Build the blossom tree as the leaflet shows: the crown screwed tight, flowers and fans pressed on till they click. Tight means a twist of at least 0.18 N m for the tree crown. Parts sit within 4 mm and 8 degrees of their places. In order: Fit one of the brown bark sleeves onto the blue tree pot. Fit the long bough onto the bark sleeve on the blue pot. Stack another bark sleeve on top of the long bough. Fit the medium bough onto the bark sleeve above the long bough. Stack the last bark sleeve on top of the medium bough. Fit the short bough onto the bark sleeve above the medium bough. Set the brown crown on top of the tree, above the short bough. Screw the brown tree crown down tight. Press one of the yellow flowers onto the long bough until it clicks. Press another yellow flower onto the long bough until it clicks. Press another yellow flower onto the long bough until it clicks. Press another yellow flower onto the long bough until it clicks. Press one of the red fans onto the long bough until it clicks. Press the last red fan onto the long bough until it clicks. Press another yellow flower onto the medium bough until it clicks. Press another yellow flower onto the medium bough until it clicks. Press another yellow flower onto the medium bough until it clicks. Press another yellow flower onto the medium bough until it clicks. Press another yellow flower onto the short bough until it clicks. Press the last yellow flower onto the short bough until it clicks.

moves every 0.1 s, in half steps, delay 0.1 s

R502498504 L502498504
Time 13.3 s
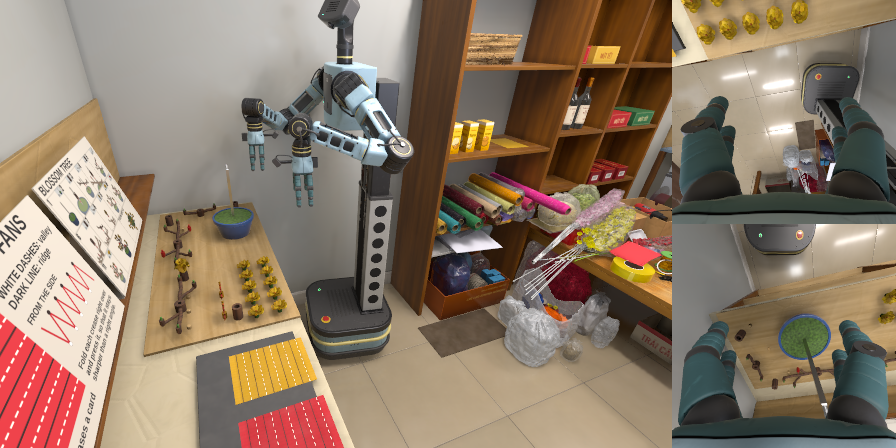C528 R422614598500600500517500402112t519434631i519566631m481566631r481434631e446586665 L476613512500600500483500598112t519566631i519434631m481434631r481566631e549579516

B501500504
B503500513
R501500502 B505501525
B508501538
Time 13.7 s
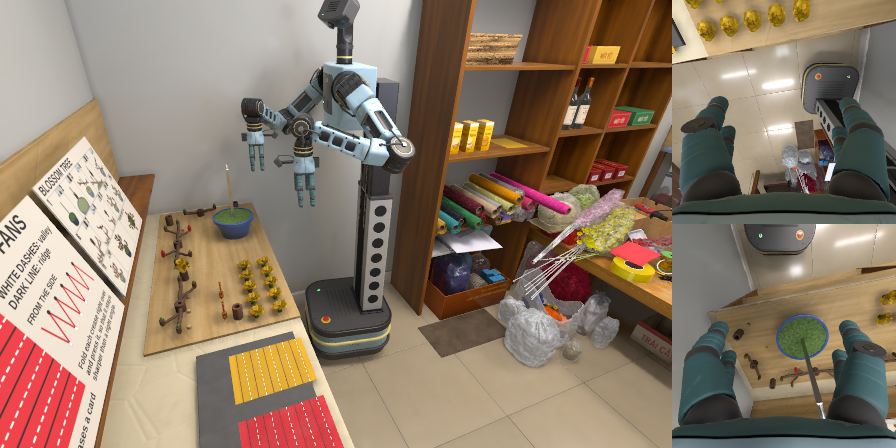C528 R422614596500600500520500402112t519434631i519566631m481566631r481434631e445586664 L478612511500600500480500598112t519566631i519434631m481434631r481566631e550579516

R502500499 L502500499 B511502550
B513502561
B515502569
B516502575
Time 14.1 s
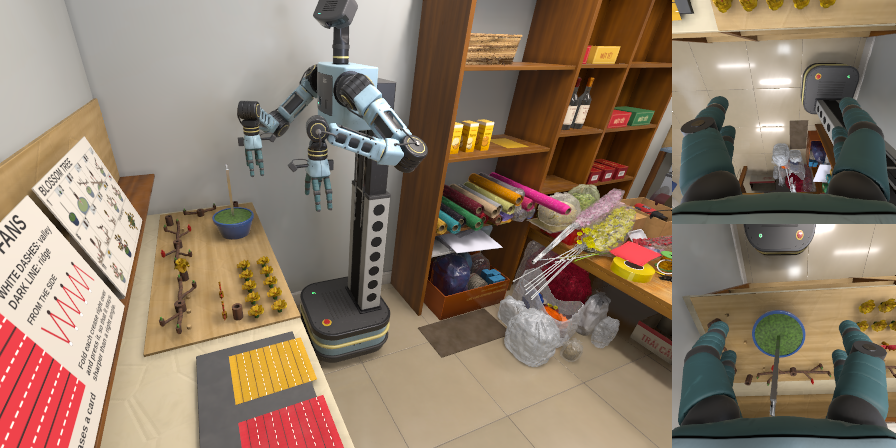C528 R423614578500600500535500406112t519434631i519566631m481566631r481434631e436586652 L491613504500600500465500594112t519566631i519434631m481434631r481566631e560579519

B517503578
B517503580
B517503579
B516503576
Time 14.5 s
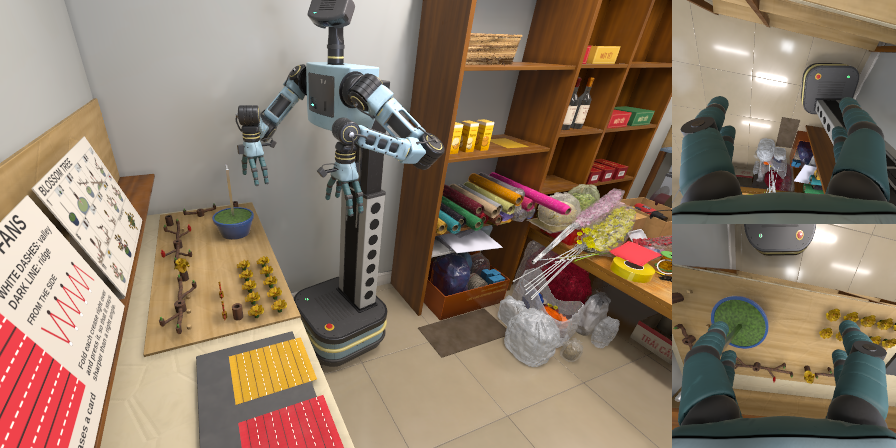C528 R429614554500600500555500416112t519434631i519566631m481566631r481434631e425586629 L512613497500600500445500584112t519566631i519434631m481434631r481566631e576579528

B515503570
B513502562
B511501552
B509501542
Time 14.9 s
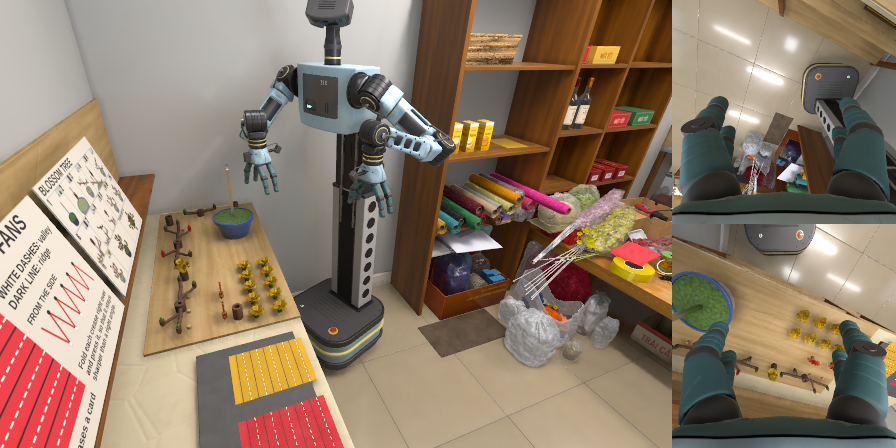C528 R438614535500600500570500429112t519434631i519566631m481566631r481434631e419586606 L531613495500600500430500571112t519566631i519434631m481434631r481566631e588579539

B506501530
B503501516
hold
hold
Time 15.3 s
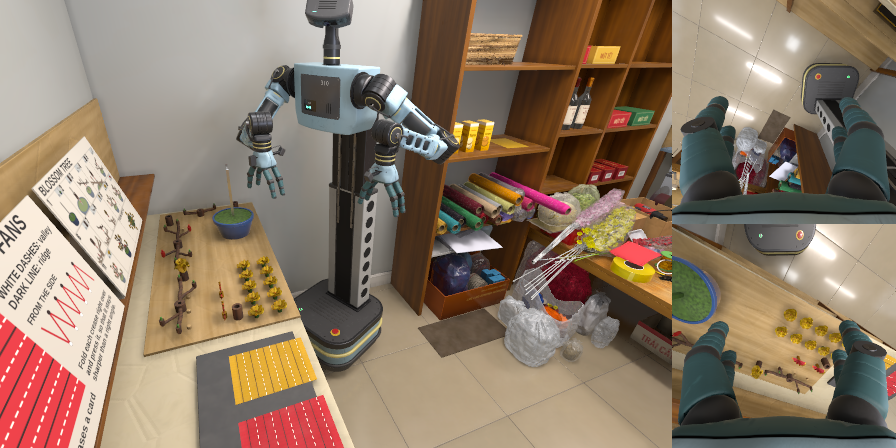C528 R442614528500600500575500434112t519434631i519566631m481566631r481434631e418586596 L538613495500600500425500566112t519566631i519434631m481434631r481566631e592580544

hold
hold
hold
hold
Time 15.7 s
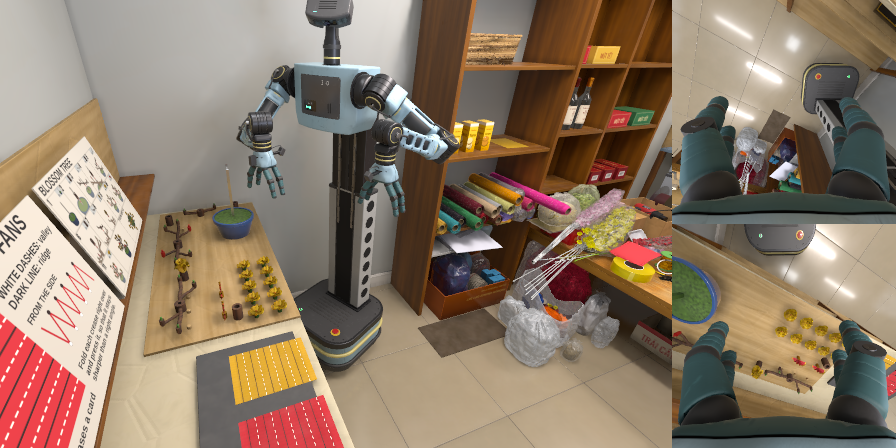C528 R442614529500600500575500434112t519434631i519566631m481566631r481434631e418586596 L538613495500600500425500566112t519566631i519434631m481434631r481566631e592579544

hold
hold
R485502505502506499500t500506500i500494500m500494500r500506500e486492502
R467508504503512497500t500512500i500488500m500488500r500512500e472484506
R443514503505522496500t500512500e455476511
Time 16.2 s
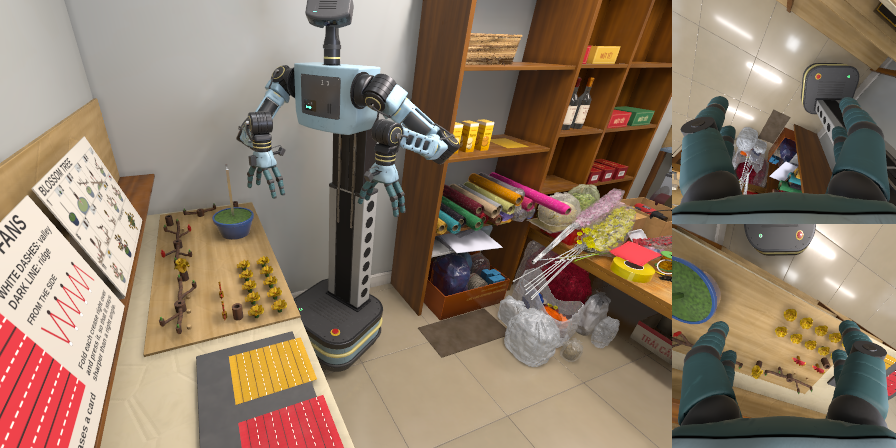C528 R442614529500600500575500434112t519435631i519565631m481565631r481435631e418586596 L538613495500600500425500566112t519566631i519434631m481434631r481566631e592579544

R426518506506530493500t500511500i500489500m500489500r500511500e444470518
R414522509507536490500t500511500i500489500m500489500r500511500e440466522
R410522513508542488500t500511500i500489500m500489500r500511500e441464526
R411520515508544488500t500511500i500489500m500489500r500510500e445464529
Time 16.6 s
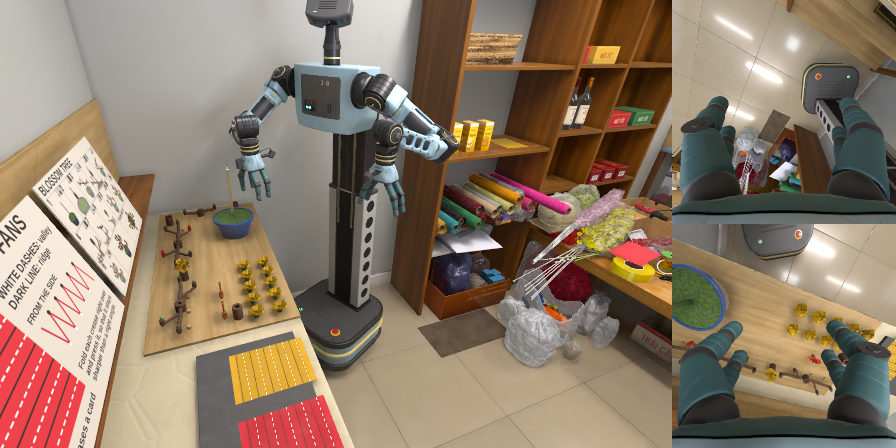C528 R431617529504600504564500423084t519451631i519551632m481551632r481449632e410581599 L538613495500600500425500566112t519566631i519434631m481434631r481566631e592579544

R416520517507546486500t500511500i500490500m500490500r500510500e456474528
R421520519507546486500t500511500i500489500m500489500r500511500e467486530
R426520519506546484500t500505500i500490500m500490500r500511500
R429520522504546485500t500504499i500496499m500496499r500504499
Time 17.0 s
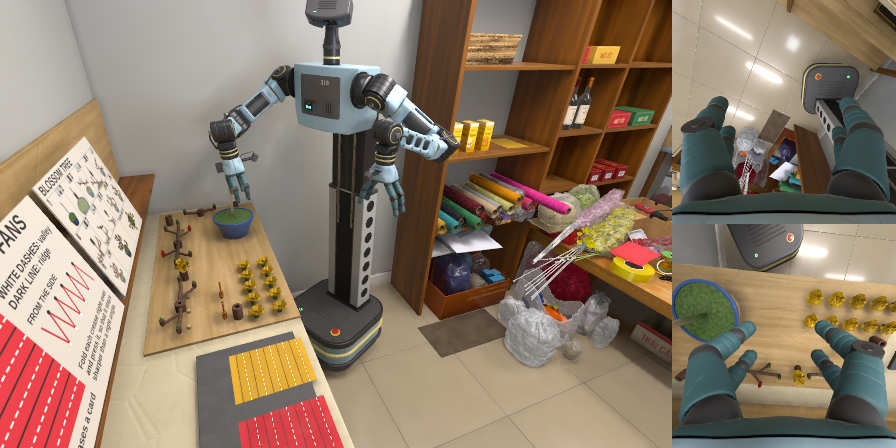C528 R417621532513599506542500409057t519465632i519538632m481538632r481461632e402577604 L538613495500600500425500566112t519566631i519434631m481434631r481566631e592579544

R432520523504546485500t500501499
R434518524503546486500t500506499i500493499m500493499r500507499
R436518524503546486500t500501500i500499500m500499500r500501500
R439518525501546487500t500505500i500491499m500491499r500509499
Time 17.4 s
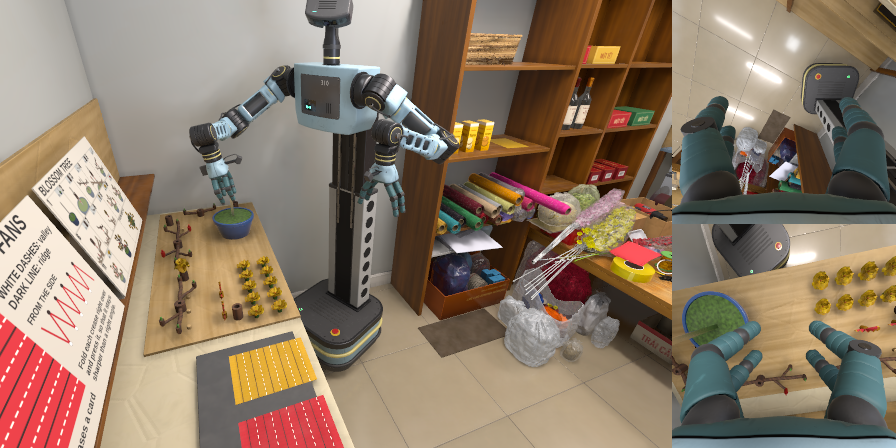C528 R406624535524597504517500401048t519469631i519533631m481533631r481467631e399578609 L538613495500600500425500566112t519566631i519434631m481434631r481566631e592579544

R441518526500544485500t500498500i500501500m500501500r500499500
R442520528498544486500i500501500m500501500r500499500
R442518528498546486500
R445518529496546486500
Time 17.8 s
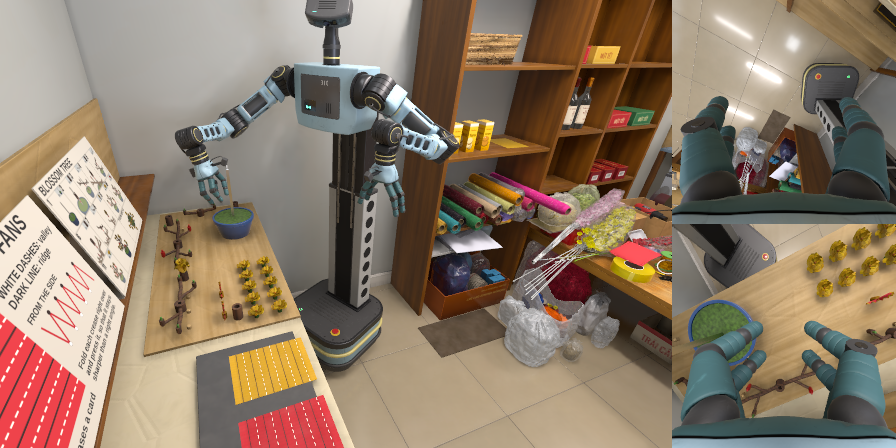C528 R396627539532595497490500400043t519470631i519530631m481530631r481470631e398579614 L538613495500600500425500566112t519566631i519434631m481434631r481566631e592579544

R447518528496546486500
R447520530495546485500
R447518530494546485500
R448518531492546486500
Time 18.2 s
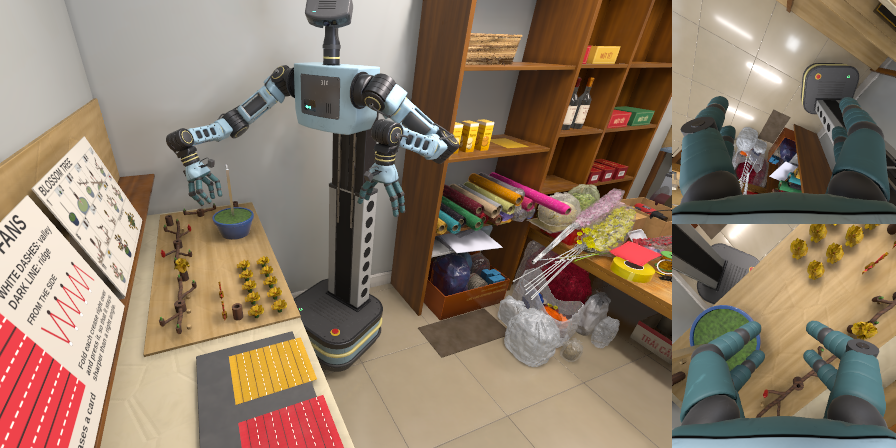C528 R387631543538591486464500407046t519469631i519531631m481531631r481469631e397580621 L538613495500600500425500566112t519566631i519434631m481434631r481566631e592579544

R450518531493546488500
R453518532491546489500
R453518532491546489500
R454518533489546490500
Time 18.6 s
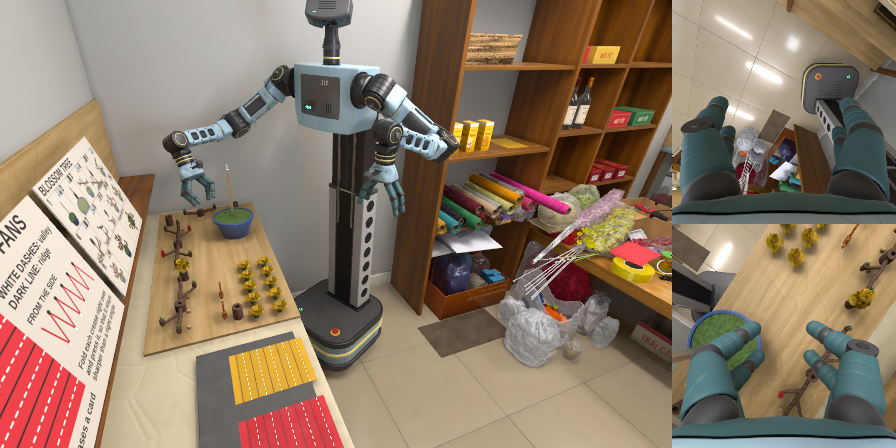C528 R379634547539587472441500419046t519469631i519531631m481531631r481469631e397582628 L538613496500600500425500566112t519566631i519434631m481434631r481566631e592579544

R452518534489546490500
R454518533487546490500
R454518535487546490500
R456518534485546491500
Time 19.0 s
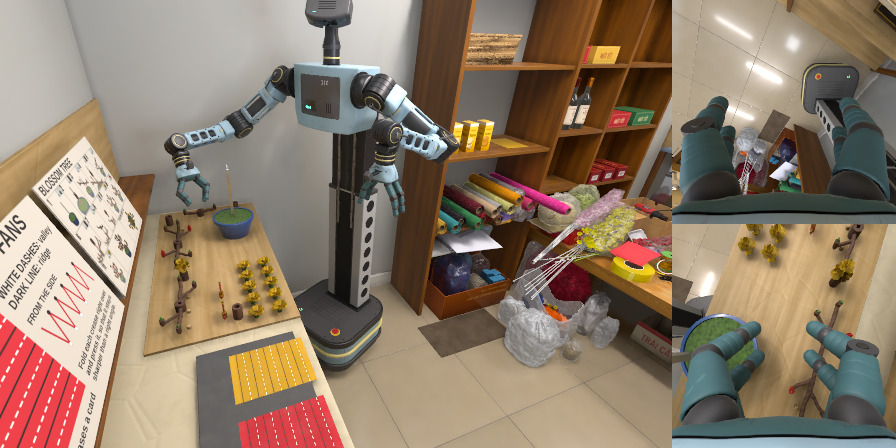C528 R371637552535583456422500438046t519469631i519531631m481531631r481469631e398584637 L538613496500600500425500566112t519566631i519434631m481434631r481566631e592579544

R455518537486546493500
R457518536486546493500
R458520538487546495500
R458520538485546496500
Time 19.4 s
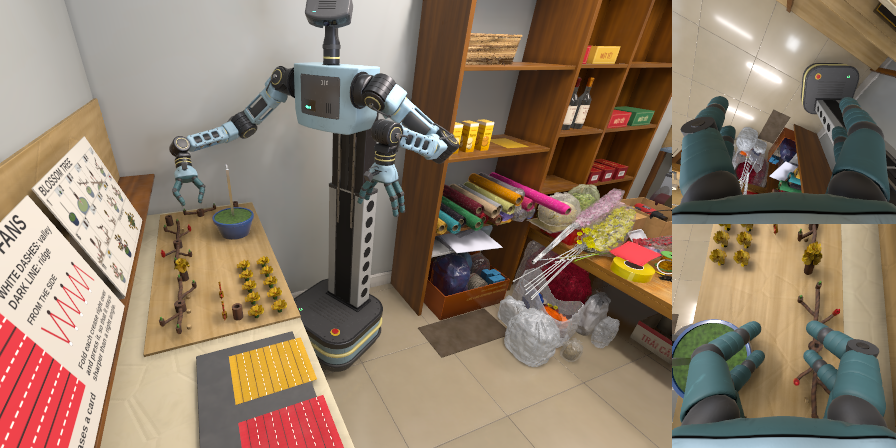C528 R363640558526577442408500460046t519469631i519531631m481531631r481469631e401586645 L538613496500600500425500566112t519566631i519434631m481434631r481566631e592579544

R459520540486546497500
R459522540484546498500
R459522542484546498500
R459522542485546500500
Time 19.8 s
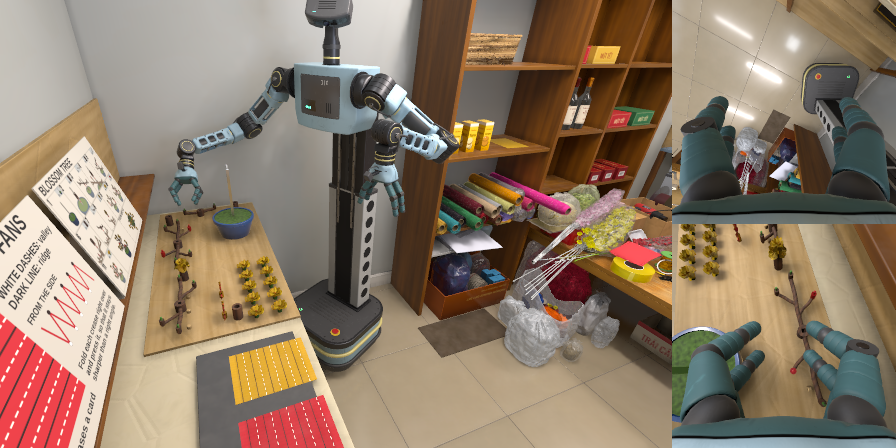C528 R355643564511571431401501486046t519469631i519531631m481531631r481469631e405589652 L538612496500600500425500566112t519566631i519434631m481434631r481566631e592579544

R458522544485546500500
R458522544484546503500
R500500504500500500500
hold
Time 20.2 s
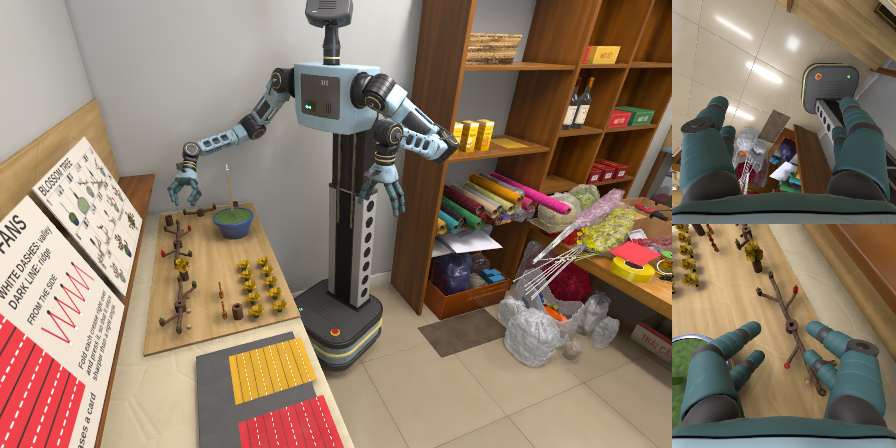C528 R352645567501568427400501499046t519469631i519531631m481531631r481469631e408590655 L538613495500600500425500566112t519566631i519434631m481434631r481566631e592579544

hold
hold
hold
Re508508494
R503498501e525526478
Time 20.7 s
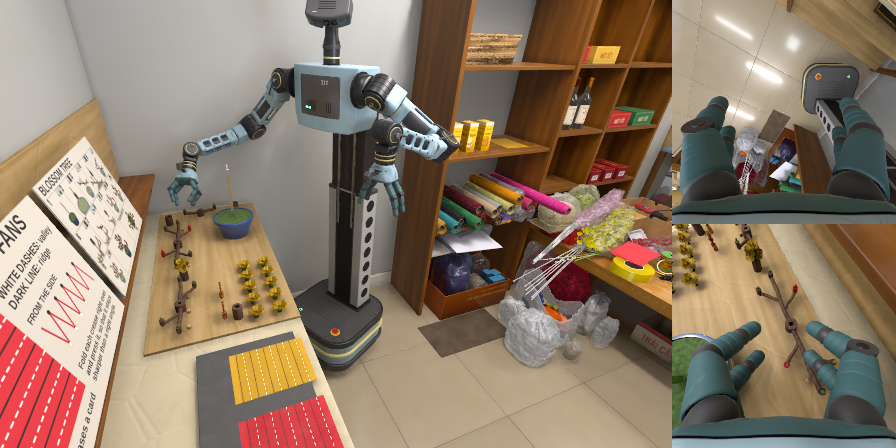C528 R351645567501568427400501499046t519469631i519531631m481531631r481469631e408590655 L538613496500600500425500566112t519566631i519434631m481434631r481566631e592579544

R503498501e540542461
Re550548445
Re550546434
Re549540426
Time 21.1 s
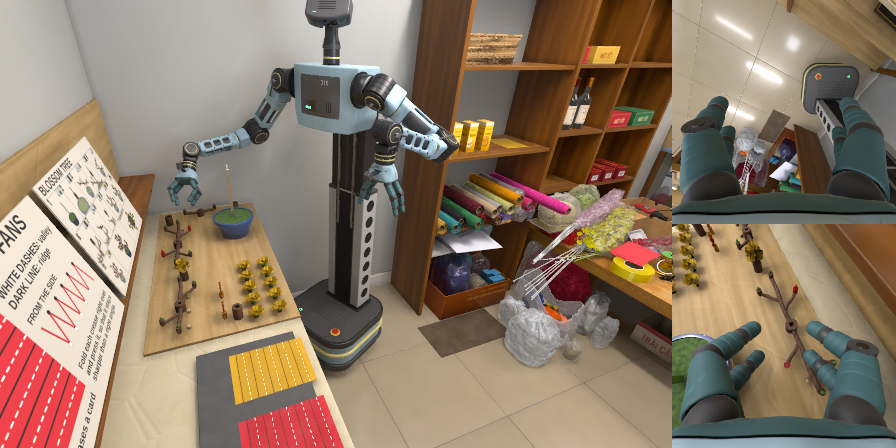C528 R351645567501568426400501499046t519469631i519531631m481531631r481469631e413595650 L538612496500600500425500566112t519566631i519434631m481434631r481566631e592579544

Re538528437
hold
hold
hold
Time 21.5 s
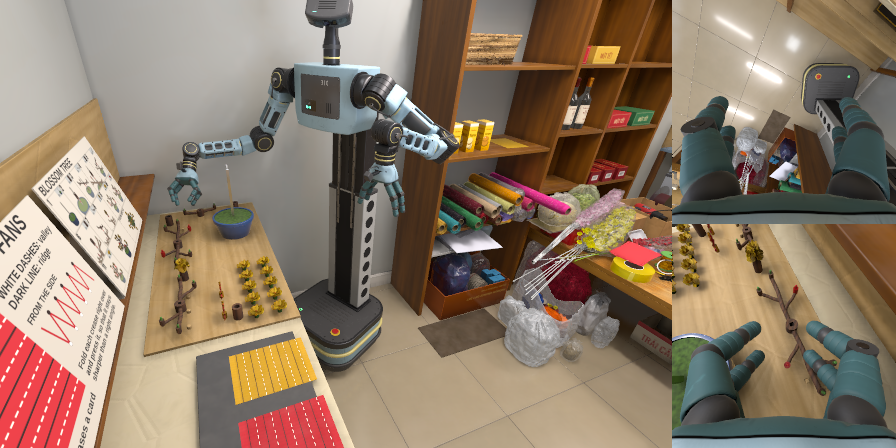C528 R352645567501568426400501499046t519469631i519531631m481531631r481469631e420601640 L538613495500600500425500566112t519566631i519434631m481434631r481566631e592579544

hold
B500501499
B504506491
B510515475
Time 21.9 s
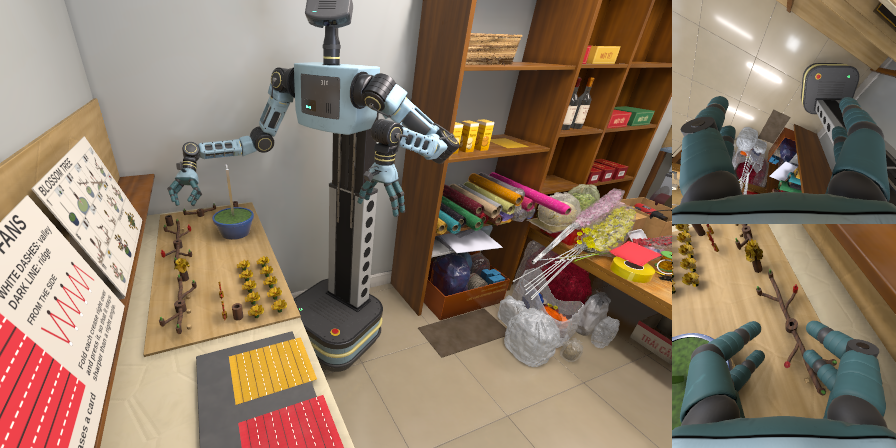C528 R352645567501568427400501499046t519469631i519531631m481531631r481469631e420601640 L537612496500600500425500566112t519566631i519434631m481434631r481566631e592579544

B517525458
B523533444
B527539435
B528541431
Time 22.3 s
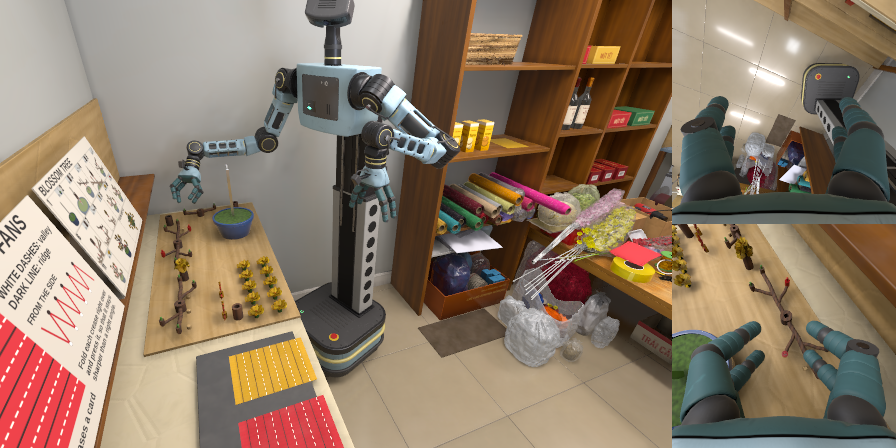C528 R350645574493568427401501510046t519469631i519531631m481531631r481469631e427601638 L528612483500600500432500574112t519566631i519434631m481434631r481566631e587579524

B527539433
B524534442
B519527455
B512517471
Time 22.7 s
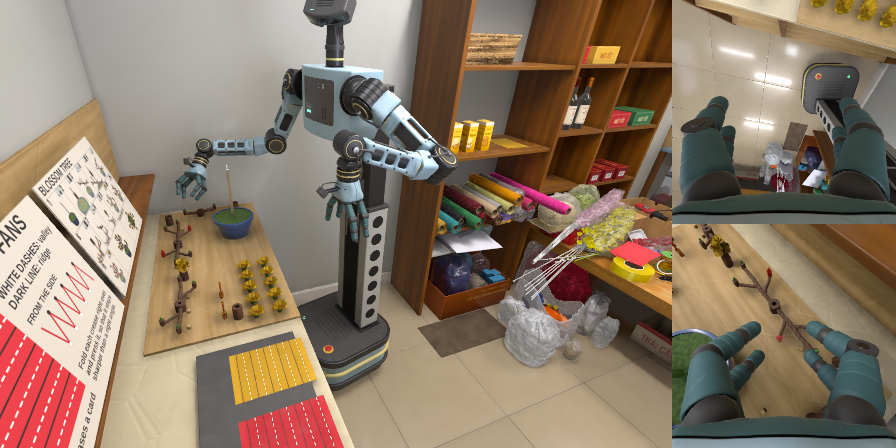C528 R351645583479568430404501529046t519469631i519531631m481531631r481469631e437601633 L507613460500600501448499585112t519566631i519434631m481434631r481566631e574579491

hold
hold
hold
hold
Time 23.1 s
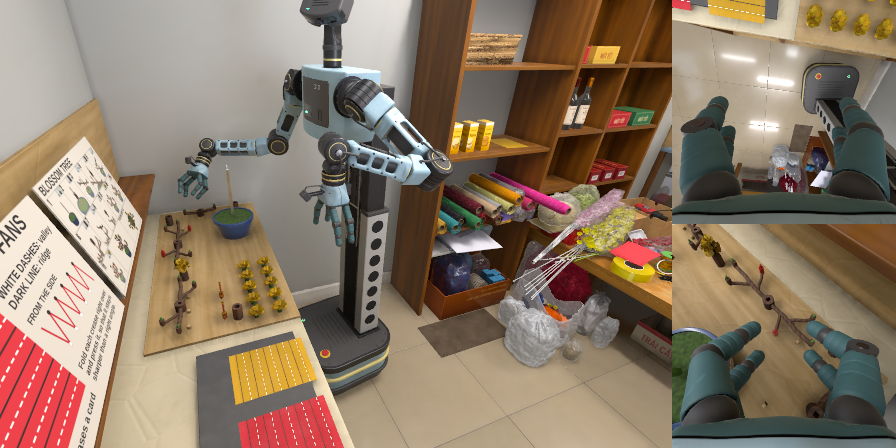C528 R351645587476568431406501534046t519469631i519531631m481531631r481469631e440601632 L501613456500600500452500588112t519566631i519434631m481434631r481566631e569579483

hold
hold
hold
hold
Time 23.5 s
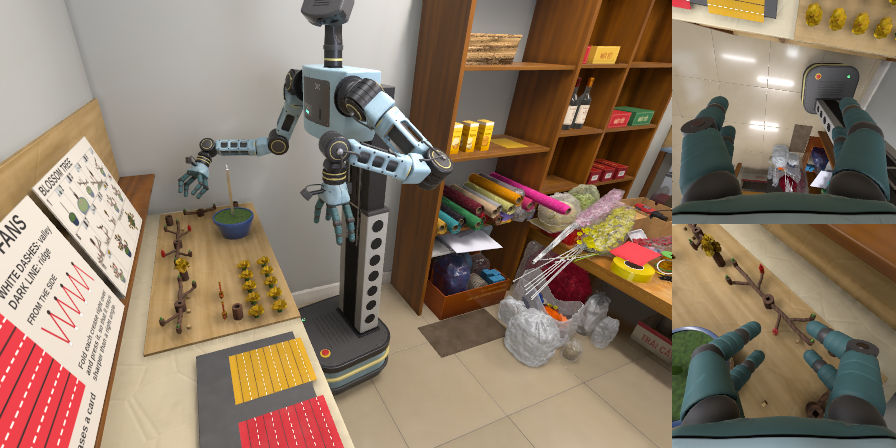C528 R350645587476568431406501534046t519469631i519531631m481531631r481469631e440601631 L501613456500600500452500588112t519566631i519434631m481434631r481566631e569579483

hold
R501500502 L502500504
R500510500e499512498 L501510502e499512498
R500526500e500528500 L500528500e499528498
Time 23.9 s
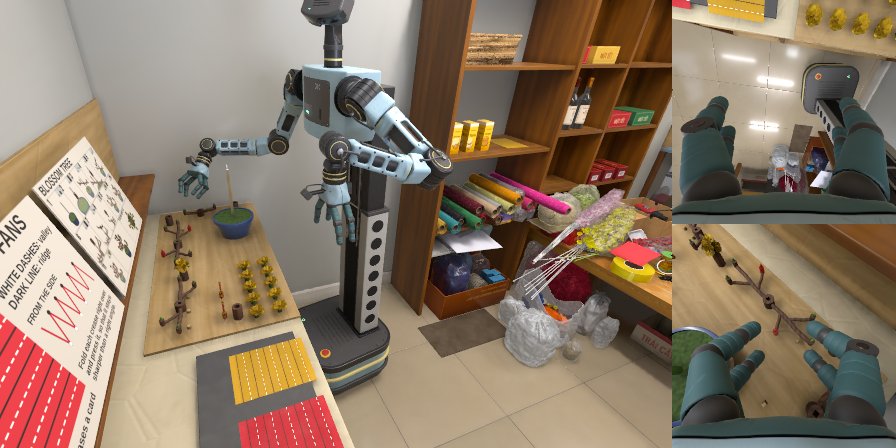C528 R351645587476568431406501534046t519469631i519531631m481531631r481469631e440601631 L501612456500600500452500588112t519566631i519434631m481434631r481566631e569579483

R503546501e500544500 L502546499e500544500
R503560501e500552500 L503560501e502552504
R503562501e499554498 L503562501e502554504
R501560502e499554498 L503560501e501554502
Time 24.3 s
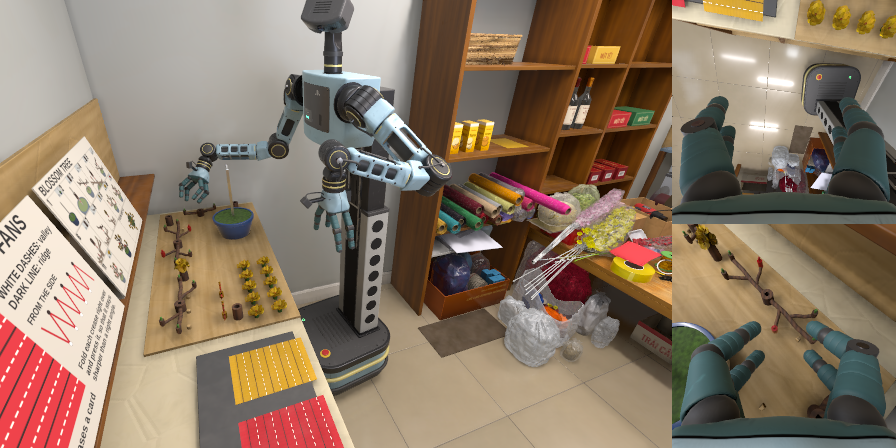C528 R351651587476568431406501534046t519469631i519531631m481531631r481469631e440607631 L501619456500600500452500588112t519566631i519434631m481434631r481566631e569585483

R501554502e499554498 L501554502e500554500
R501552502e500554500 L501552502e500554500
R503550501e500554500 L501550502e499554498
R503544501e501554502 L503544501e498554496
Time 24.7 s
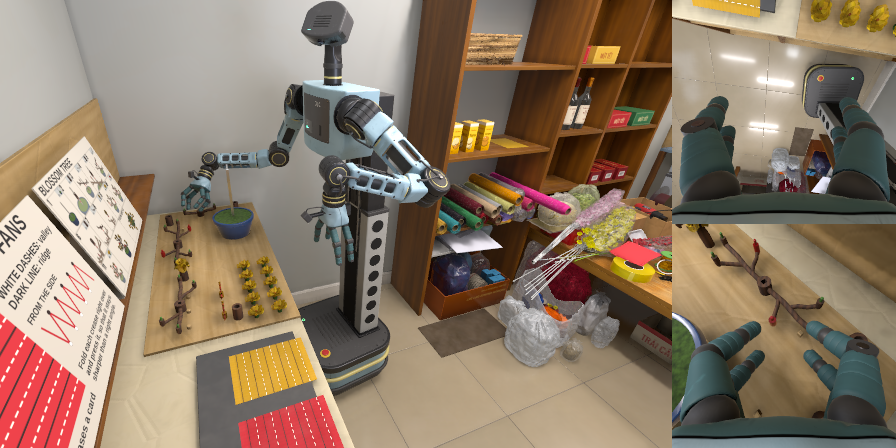C528 R350661587476568431406501534046t519469631i519531631m481531631r481469631e440616631 L501629456500600500452500588112t519566631i519434631m481434631r481566631e569594483

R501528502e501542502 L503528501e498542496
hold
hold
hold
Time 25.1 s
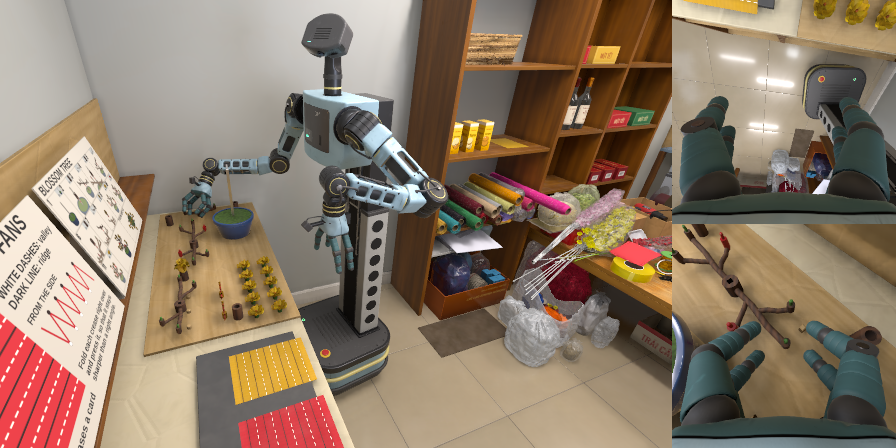C528 R351667587476568431406501534046t519469631i519531631m481531631r481469631e440623631 L501635456500600500452500588112t519566631i519434631m481434631r481566631e569602483

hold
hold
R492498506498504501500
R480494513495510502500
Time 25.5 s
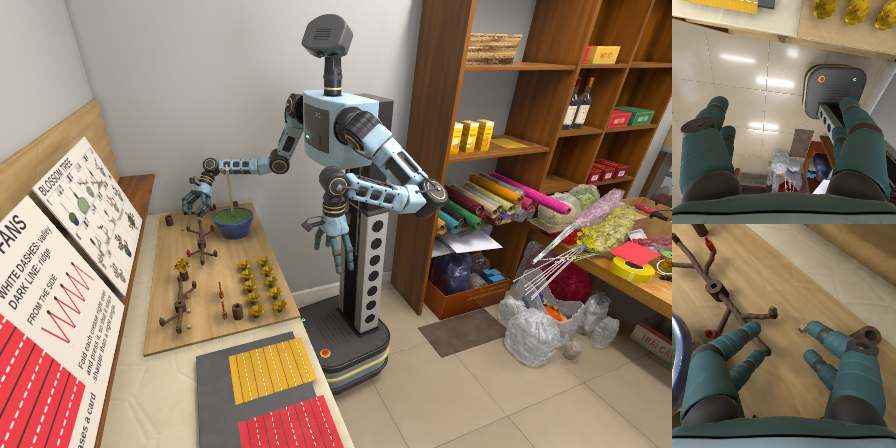C528 R350667587476568431406501534046t519469631i519531631m481531631r481469631e440623631 L501635456500600500452500588112t519566631i519434631m481434631r481566631e569602483

R466488522491518504500 L501500502
R457484527487526506500
R452484530484532509500
R450486531482536510500
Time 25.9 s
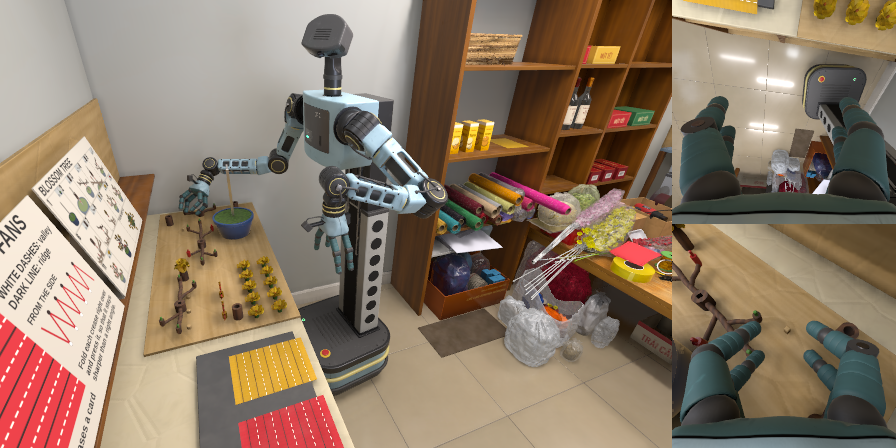C528 R345665590467564430410501543046t519469631i519531631m481531631r481469631e439623631 L501635456500600500452500588112t519566631i519434631m481434631r481566631e569602483

R449488529481538512500
R448488527482538514500
R445492524482538514500
R442498521485538515500
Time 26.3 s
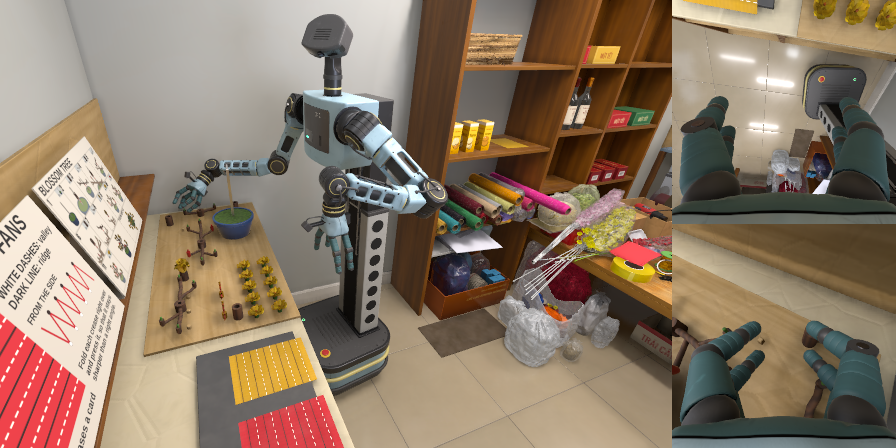C528 R335663595449553433421501561046t519469631i519531631m481531631r481469631e439623629 L501635456500600500452500588112t519566631i519434631m481434631r481566631e569602483

R444508511488534512500
R449516503491528510500
R467516499
R482510499498508505500
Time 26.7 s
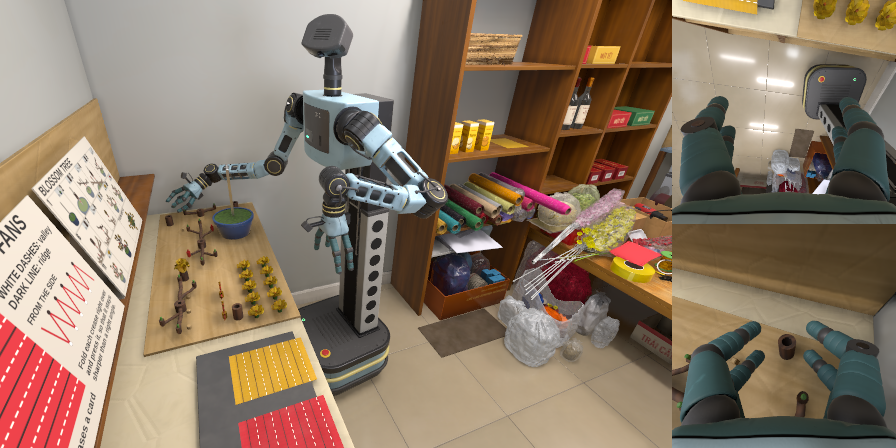C528 R326664597434545440433501574046t519469631i519531631m481531631r481469631e437623624 L501635456500600500452500588112t519566631i519434631m481434631r481566631e569602483

hold
hold
hold
hold
hold
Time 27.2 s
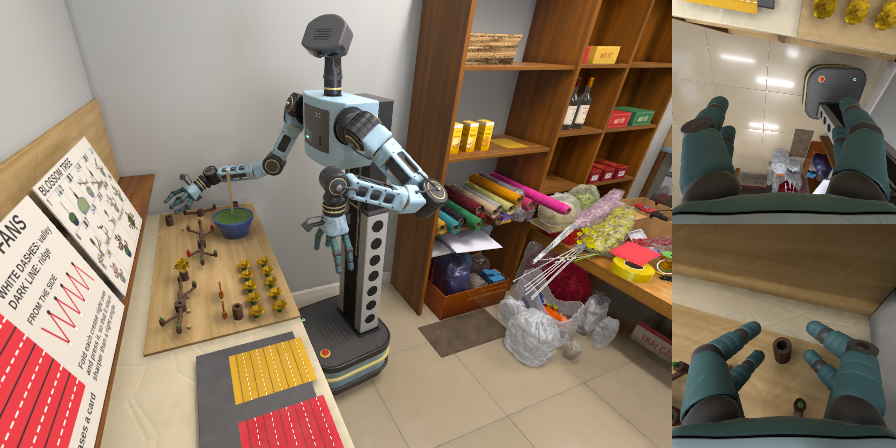C528 R324665597432544441434500575046t519469631i519531631m481531631r481469631e435622623 L501635456500600500452500588112t519566631i519434631m481434631r481566631e569602483

R496514491
R488530481500502500500
R478540475
R475540474
R480532480
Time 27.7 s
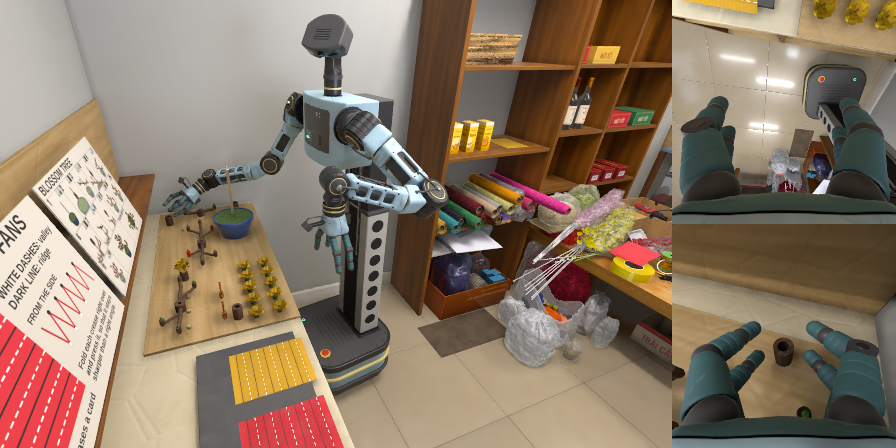C528 R322669594432543441435500576046t519469631i519531631m481531631r481469631e432621621 L501635456500600500452500588112t519566631i519434631m481434631r481566631e569602483

R488522488
hold
hold
hold
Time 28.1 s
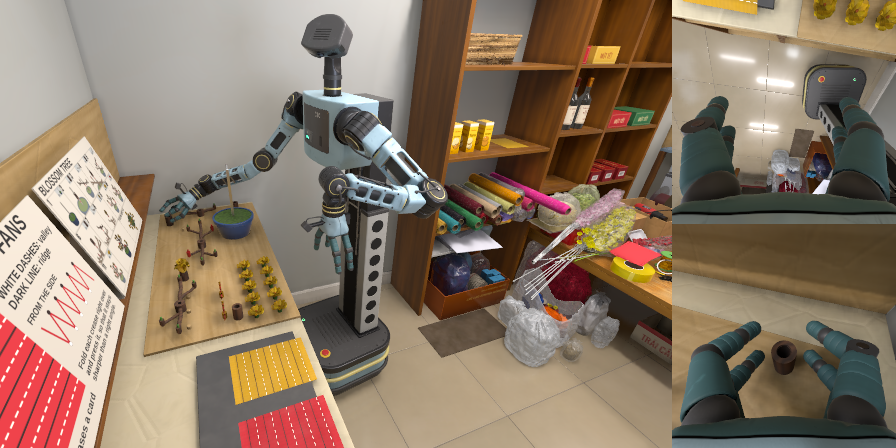C528 R319674592432543441435500576046t519469631i519531631m481531631r481469631e426617619 L501635456500600500452500588112t519566631i519434631m481434631r481566631e569602483

hold
Rm500492500r500508500
Rm500490501r500510501
Rm500483496r500517496
Rm500483495r500517495
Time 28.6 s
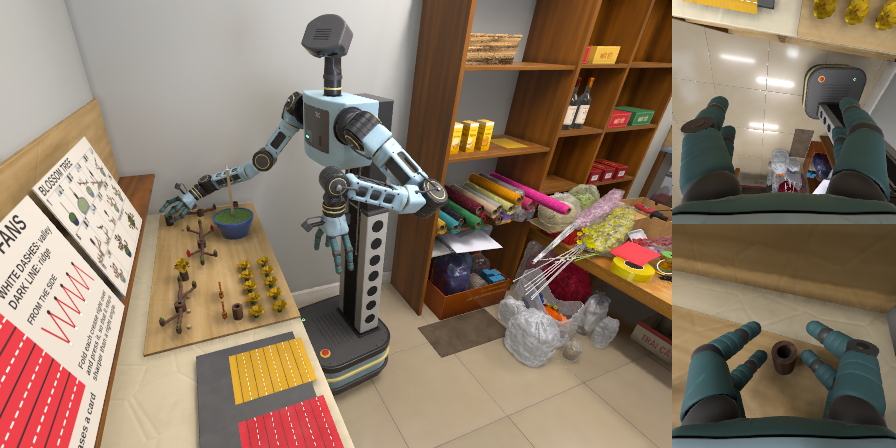C528 R319674591432544441435500576046t519469631i519531631m481526631r481474631e426617619 L501635456500600500452500588112t519566631i519434631m481434631r481566631e569602483

Rm500483494r500517494
Rm500483494r500517494
hold
hold
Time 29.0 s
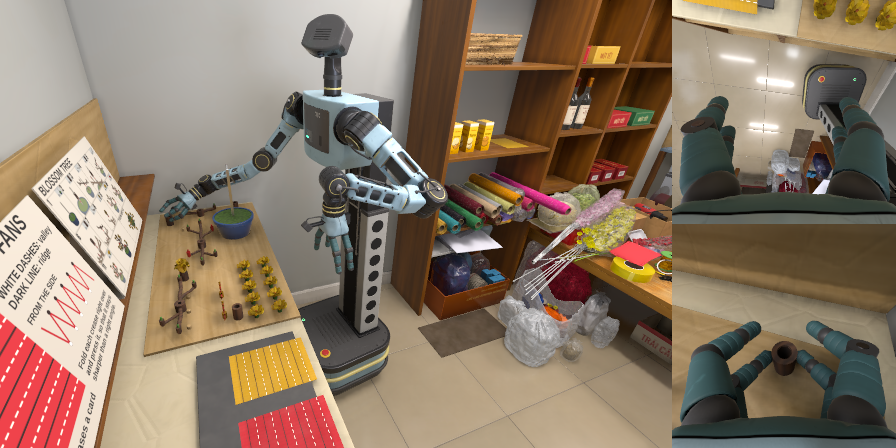C528 R319674591432544441435500576046t519469631i519531631m481521630r481480630e426617619 L501635456500600500452500588112t519566631i519434631m481434631r481566631e569602483

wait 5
R501482502
R503464503
R512436501500496500500
R524412500500492500500
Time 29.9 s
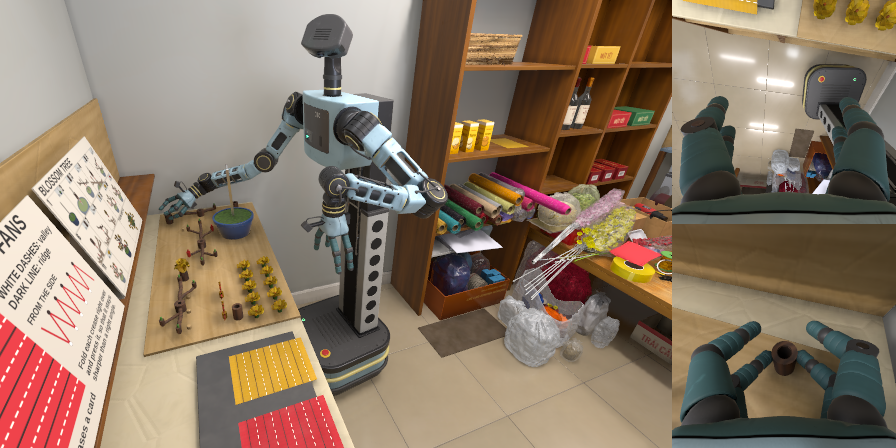C528 R319671592432544442435500576046t519469631i519531631m481521630r481480630e427618619 L501635456500600500452500588112t519566631i519434631m481434631r481566631e569602483

R539390498500486500500
R550378495500482500500
R559372494498478501500
R563372494497476499500
